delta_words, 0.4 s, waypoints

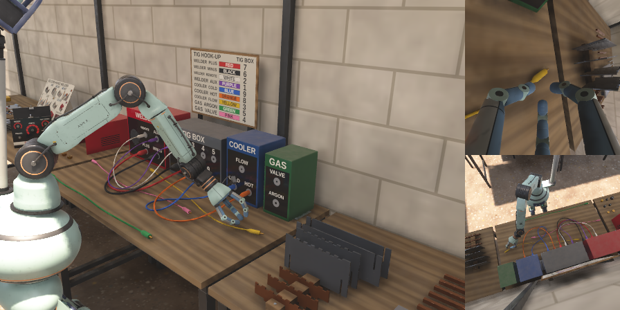R 35 721 1391, 69 67 -27, 4 -40 -91, 29, tips 0 -22 147, 19 11 146, -19 11 146. Base. Camera 782, 0 33 94, 100 -1 0

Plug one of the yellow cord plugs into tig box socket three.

R right 33 down 43 near 5 tipaway 3 cw 7 tipleft 5 open 1t500499500i500500500m500500500
